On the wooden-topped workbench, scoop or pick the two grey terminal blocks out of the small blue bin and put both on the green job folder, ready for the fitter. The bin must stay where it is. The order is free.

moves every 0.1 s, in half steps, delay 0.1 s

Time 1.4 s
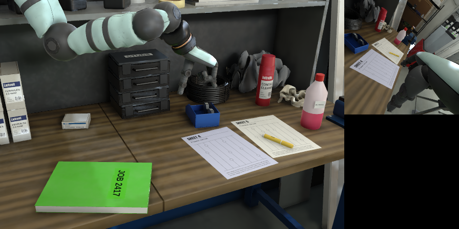C525 R524588486500600500591500541072t515488623i526605625m505544575r489540566l473538559e434553475

B537476500
B530480500
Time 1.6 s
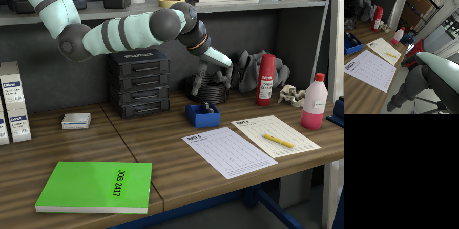C525 R535587484500600500591500541072t515488623i526605625m505544575r489540566l473538559e444553473

B517488500
hold
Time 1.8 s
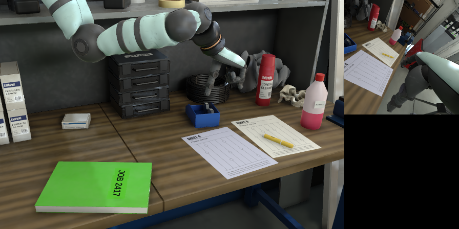C525 R540587483500600500591500541072t515488623i526605625m505544575r489540566l473538559e448553472

hold
hold
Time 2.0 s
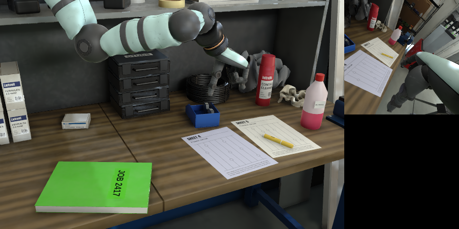C525 R540588483500600500591500541072t515488623i526605625m505544575r489540566l473538559e450553472

hold
hold
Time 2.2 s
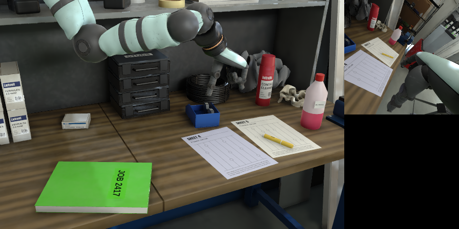C525 R539588483500600500591500541072t515488623i526605625m505544575r489540566l473538559e449553472

hold
R500504500
R500514500e500514500
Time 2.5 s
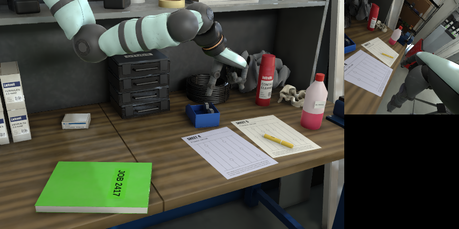C525 R539588483500600500591500541072t515488623i526605625m505544575r489540566l473538559e449553472

R500530500e502532501
R500544500e500544500
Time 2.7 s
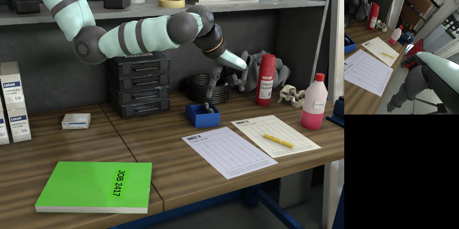C525 R539591483500600500591500541072t515488623i526605625m505544575r489540566l473538559e449556472

R500552500e495548502
R500550500e495546502
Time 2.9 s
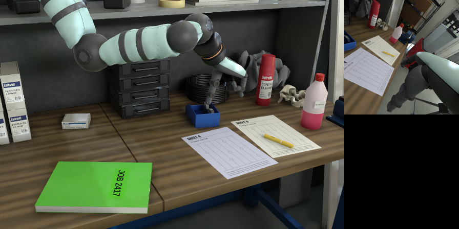C525 R540597483500600500591500541072t515488623i526605625m505544575r489540566l473538559e449562472

R500546500e497542501
R500540500e500540500
